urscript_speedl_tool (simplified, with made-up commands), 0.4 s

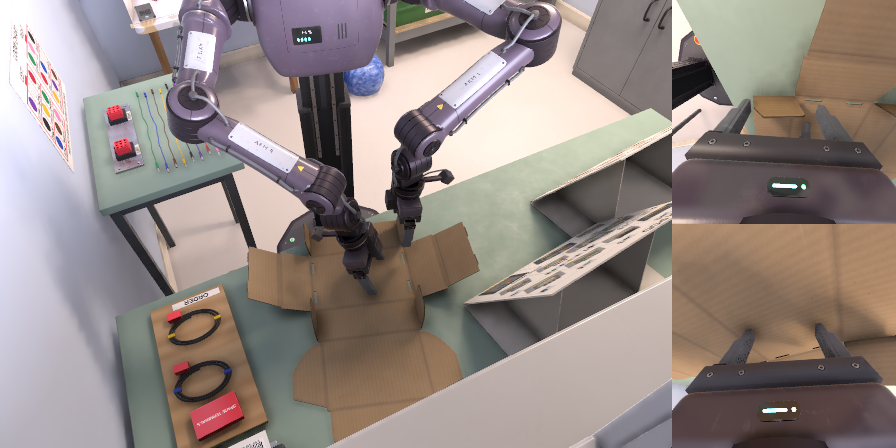R 38 897 579, 34 93 -8, 24 0 97, 88. L 108 853 683, -4 100 0, 10 0 -99, 94. Base. Camera 1764, -5 78 63, 100 6 0

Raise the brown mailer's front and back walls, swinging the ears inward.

right: speedl(in_tool([0.000, 0.001, -0.001, 0.00, 0.00, 0.00]), a=5)
right: rq_move(50)
left: speedl(in_tool([-0.003, 0.094, -0.052, 0.00, 0.00, 0.00]), a=5)
left: rq_move(36)
set_base([0.000, 0.000, 0.000])
